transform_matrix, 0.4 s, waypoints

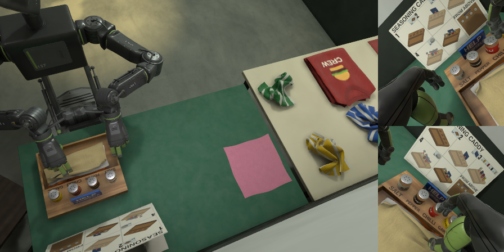R 578 -55 150, 0 0 -100, 100 10 0, 56, tips 15 12 125, 23 82 126, 6 82 125, -10 41 66, -21 40 59. L 576 143 151, 0 0 -100, -99 10 0, 56, tips 15 -11 124, 23 -82 126, 6 -83 125, -10 -40 66, -21 -39 59. Base. Camera 1033 140 1216, -36 27 -89, 39 91 11
right matrix: -0.099 0.995 0.003 0.578 0.995 0.099 -0.003 -0.055 -0.003 0.002 -1.000 0.150; gripper: 0.056; thumb: 0.015 0.012 0.125; index: 0.023 0.082 0.126; middle: 0.006 0.082 0.125; ring: -0.010 0.041 0.066; little: -0.021 0.040 0.059
left matrix: -0.103 -0.995 -0.002 0.576 -0.995 0.103 -0.003 0.143 0.003 0.001 -1.000 0.151; gripper: 0.056; thumb: 0.015 -0.011 0.124; index: 0.023 -0.082 0.126; middle: 0.006 -0.083 0.125; ring: -0.010 -0.040 0.066; little: -0.021 -0.039 0.059
base: 0.000 0.000 0.000

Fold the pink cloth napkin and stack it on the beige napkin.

right matrix: -0.099 0.995 0.003 0.577 0.995 0.099 -0.004 -0.057 -0.004 0.002 -1.000 0.150; gripper: 0.055; little: -0.021 0.040 0.058
left matrix: -0.103 -0.995 -0.001 0.575 -0.995 0.103 -0.003 0.142 0.004 0.001 -1.000 0.151; index: 0.023 -0.083 0.126; ring: -0.010 -0.041 0.066
base: 0.002 0.013 0.000
